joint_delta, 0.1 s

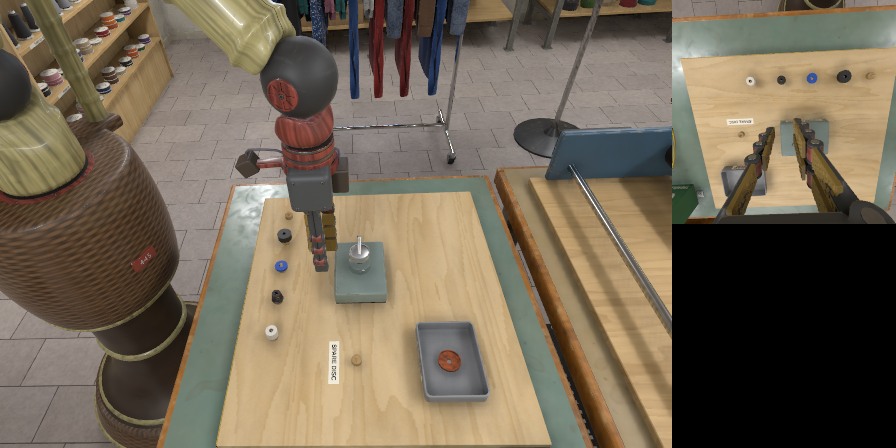R joints -3 20 26 86 0 48 -22, 636 29 142, 0 0 -100, -42 91 0, 30. Torso joints 258. Camera 864 -331 623, -34 62 -71, 90 43 -6

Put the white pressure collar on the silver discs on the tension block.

R539485520531496466464498
